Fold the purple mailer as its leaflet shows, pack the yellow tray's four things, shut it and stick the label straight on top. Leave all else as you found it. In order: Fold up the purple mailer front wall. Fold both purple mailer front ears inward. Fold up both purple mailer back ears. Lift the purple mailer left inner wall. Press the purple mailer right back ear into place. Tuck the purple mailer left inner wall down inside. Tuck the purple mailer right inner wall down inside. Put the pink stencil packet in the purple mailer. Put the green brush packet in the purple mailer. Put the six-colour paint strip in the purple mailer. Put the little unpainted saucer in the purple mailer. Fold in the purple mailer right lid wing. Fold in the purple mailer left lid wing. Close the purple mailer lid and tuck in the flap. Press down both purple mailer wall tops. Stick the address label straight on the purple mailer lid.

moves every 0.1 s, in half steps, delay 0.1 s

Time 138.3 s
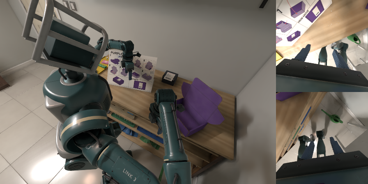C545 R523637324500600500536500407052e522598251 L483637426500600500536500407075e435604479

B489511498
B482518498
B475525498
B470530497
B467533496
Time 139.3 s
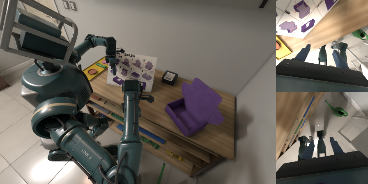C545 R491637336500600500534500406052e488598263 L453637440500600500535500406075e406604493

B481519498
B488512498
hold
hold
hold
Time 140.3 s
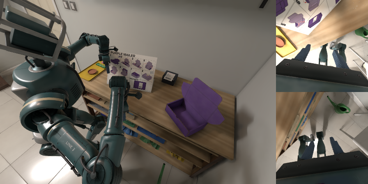C545 R480637341500600500534500406052e477598268 L443637444500600500534500406075e396604498

L537464583500486498500
L546454605500482498500e466476507
L544456604501480496500e477472502
L542454606503476496500e484472501
L539456608503472496500e494476499
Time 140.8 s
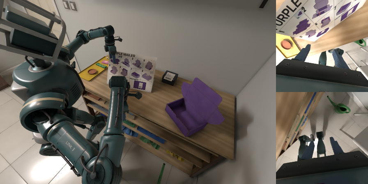C545 R480637341500600500534500406052e477598268 L452627466502600499547499412075e390600499

L535456611503464496500e494476499
L526458612503454496500e496470497
L510466613505442497500e490476498
L494478611507434497500
L473494603506428499500
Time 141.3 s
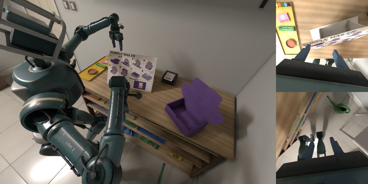C545 R480637341500600500534500406052e477598268 L458617494504600502578498437075e389594499

L456508596506424501500
L445522592506424503500
L437532591507426505500
L433540590507428505500
L431546588507430505500
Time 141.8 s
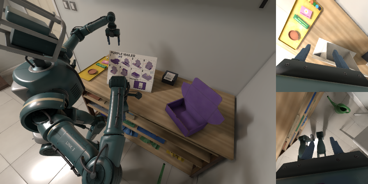C545 R480637341500600500534500406052e477598268 L445622519498600508600502499075e380596500

L431554586509434506500
L434562582509436506500
L437570577509440506500e470510497
L438576571509442508500
L443580566509444506500
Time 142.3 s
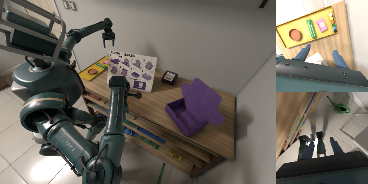C545 R480637341500600500534500406052e477598268 L427638540487599510583505555075e371600500

L448590560509444506500
L453596555511448506500
L460602548511450506500
L465606541510452504500
L468602535510456504500
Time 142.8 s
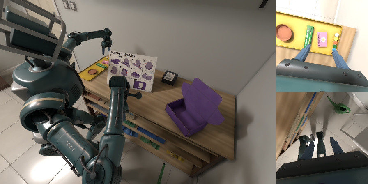C545 R480637341500600500534500406052e477598268 L415662555477597509547503588075e371605500

L480564521508474503500
L495524507
hold
L500498500500500500500
hold
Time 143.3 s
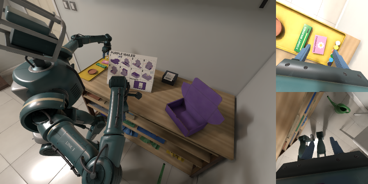C545 R480637341500600500534500406052e477598268 L411673559473596509532500595075e375608500

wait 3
L502500500
hold
hold
L500498500
hold
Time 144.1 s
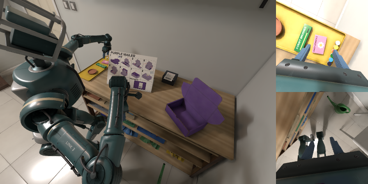C545 R480637341500600500534500406052e477598268 L411673559473596509532500595075e376608500

hold
L493526495
L487552490500500498500
L485562490
L489556492
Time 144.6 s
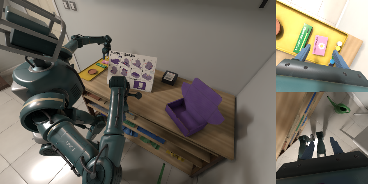C545 R480637341500600500534500406052e477598268 L410678558474596509532500595075e374610500

L495548495
L498540498
L500528500
L500518500
L500508500
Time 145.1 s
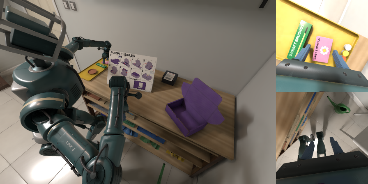C545 R480637341500600500534500406052e477598268 L409689557474596509532500595075e375613500

hold
hold
L500500500500498500497
hold
L500500500500500500497
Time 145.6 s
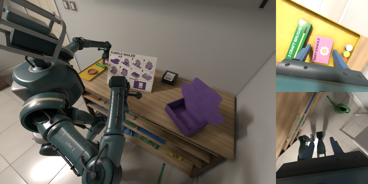C545 R480637341500600500534500406052e477598268 L409691557474596509531500595072e375613500

hold
L500500500500500500497
hold
L500500500500500500497
hold
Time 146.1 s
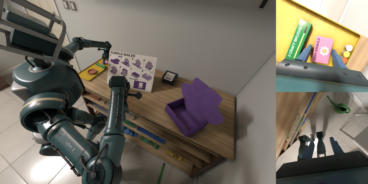C545 R480637341500600500534500406052e477598268 L409691557474596509531500595066e376613500

L500500500500500500497
hold
L500500500500500500497
hold
L500500500500500500497
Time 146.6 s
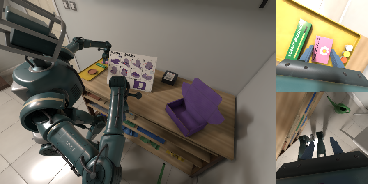C545 R480637341500600500534500406052e477598268 L409691557474596509531500595057e376613500

hold
L500500500500500500497
hold
L500500500500500500497
L500500500500500500497
L500500500500500500497
L500500500500500500497
L500500500500500500497
L500496500500500500497
L500476500
L500450500498500500497
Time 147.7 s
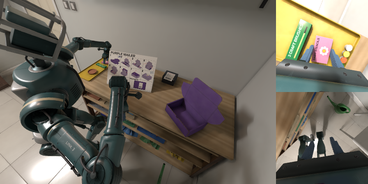C545 R480637341500600500534500406052e477598268 L409690557474596509531500595054e375613500

L502422500498502500500
L506406501500504502500
L521396495500516502500
L538394488500526502500e498472502
L552396480500532502500e510474504
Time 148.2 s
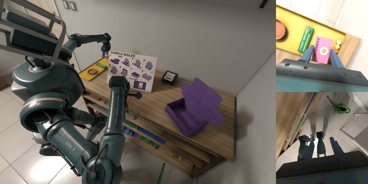C545 R480637341500600500534500406052e477598268 L411668556475596510539500592054e371608500

L559400471499534504500e518478499
L565408462499532504500e526482500
L570412457500532502500e534480501
L572418453500532502500e535478498
L573422449500532502500
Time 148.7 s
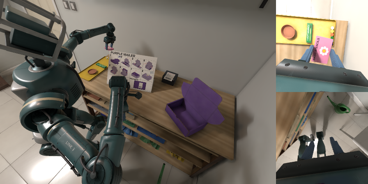C545 R480637341500600500534500406052e477598268 L426645548477596517562501579054e376602500

L574428443500530502500
L577432438498530502500
L578438434498532502500
L578442432498534500500e551468488
L579448428500534500500e551464486
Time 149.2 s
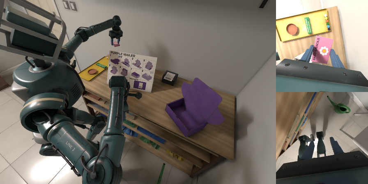C545 R480637341500600500534500406052e477598268 L448625531482596523583503555054e388596499

L579454424500534502500e556460481
L580464418498534502500e554456476
L579474415498536500500e547450473
L575480411498538500500e543448471
L574488409498538500500e544450467
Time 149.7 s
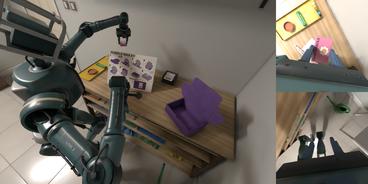C545 R480637341500600500534500406052e477598268 L466616513488596526596504529054e402585494

L574498407498538500500e548466467
L572508404498538500500e550484468
L569520402498540500500e551498470
L565526401498540500500e547504471
L561532400496538499500e545506471
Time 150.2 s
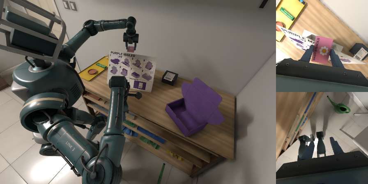C545 R480637341500600500534500406052e477598268 L485616488498596528600504494054e415578485

L556540402496538497500
L554546401498538498500
L552550403498538500500
L550554403498538500500
L548558404498538498500
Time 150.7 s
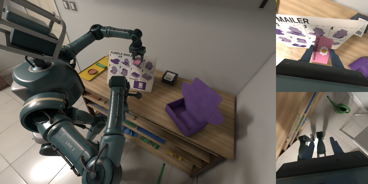C545 R480637341500600500534500406052e477598268 L502628460509596525590503457054e428581477

L544560406498538498500
L544562406498538498500
L542562405498538498500
L542564405498538498500
L540564405498538498500e539530446
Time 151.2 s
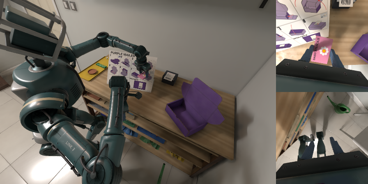C545 R480637341500600500534500406052e477598268 L513644435518596519571501429054e440590466

L540564405498538498500e538530439
L540562405498540498500e535534437
L537560411498538498500
L523538443500524498500
L507514479500508498500
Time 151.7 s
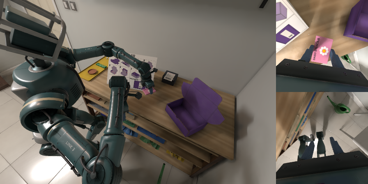C545 R480637341500600500534500406052e477598268 L523660411524596511543500410054e449599449

hold
L500498502
B501499500
B503497500
B506493500
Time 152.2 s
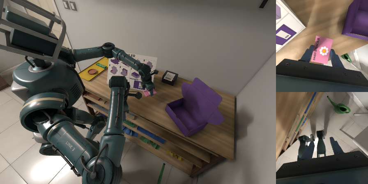C545 R480637341500600500534500406052e477598268 L524660410525596511542500409054e450600447

B510487500
B515481500
B519476500
B523473500
B526469501
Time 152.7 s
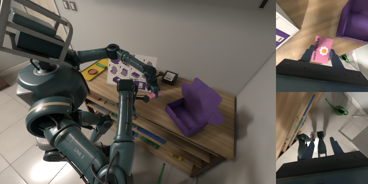C545 R488637336500600500534500406052e485598263 L532660405525596511542499409054e458600443

B528466501
B530464500
B531463500
B531462500
B531462501
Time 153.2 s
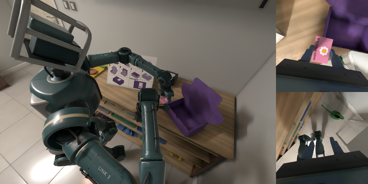C545 R511637323500600500534500406052e505598251 L554660392525596511542500409054e478600431

B530463500
B528466500
B526469500
B523472501
B520475501
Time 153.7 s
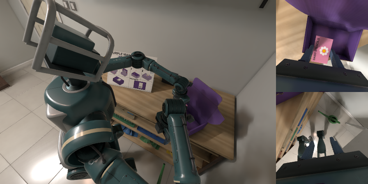C545 R531637311500600500534500406052e526598239 L574660380525596511542500409054e499600419

B516480500
B512485500
B508491500
hold
hold
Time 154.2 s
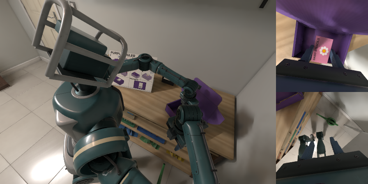C545 R540637306499600500534500406052e537598233 L583661375525596511543500410054e510600412

hold
hold
hold
L501518496
L501532494
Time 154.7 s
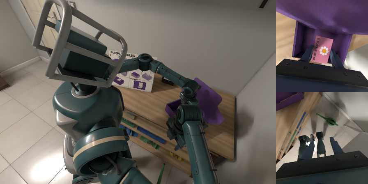C545 R540637306500600500534500406052e537598233 L583660375525596511543500410054e510600412

L501526496502500500500
L500508498
hold
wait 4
L498500502
hold
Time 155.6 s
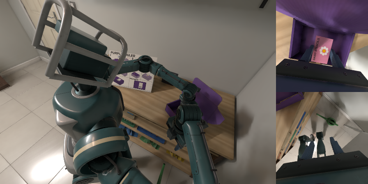C545 R540637306500600500534500406052e537598233 L584665374525596512543500410054e510602411

hold
hold
L507520505
L513542510
L511556508498500500500
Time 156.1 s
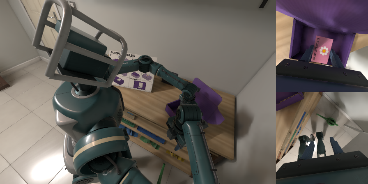C545 R540637306500600500534500406052e537598233 L584666375525596512543500410054e510603411

L505558505
L502560500
L500560500e504528487
L500556500
L500550500
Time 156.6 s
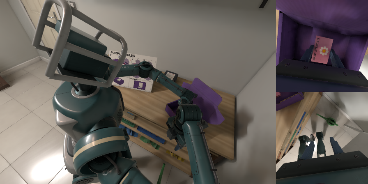C545 R540637306500600500534500406052e537598233 L585682376525596511543500410054e511612409

L500540500
L500528500500500500510
hold
hold
L500500500
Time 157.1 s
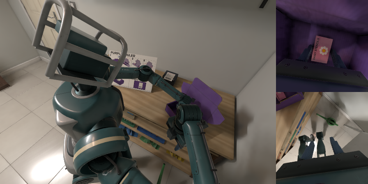C545 R540637306500600500534500406052e537598233 L585691376525596511543500410064e510617407

hold
hold
L500466500
L498432500
L498406500502498500500e499446518
L494402499502498500497e499442516
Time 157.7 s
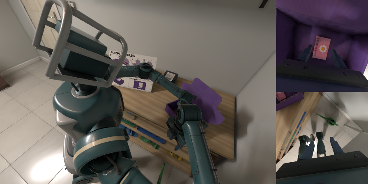C545 R540637306500600500534500406052e537598233 L585682376525596511543500410064e510613409

L492392497e498434514
L490394496500500500497
L494428497
L498474498500500502497
hold
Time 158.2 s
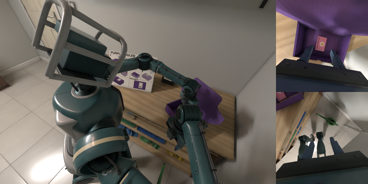C545 R540637306500600500534500406052e537598233 L583659375525596512543500410055e510599412

L500502500
hold
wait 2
B499502503
B495508514
B489516528
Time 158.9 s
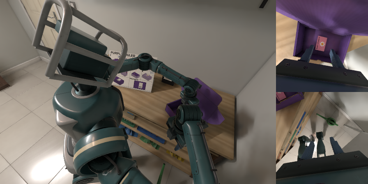C545 R540637306500600500534500406052e537598233 L583659376525596512544500410055e509599412

B484523541
B480528550
B479531556
B479531556
B481528551
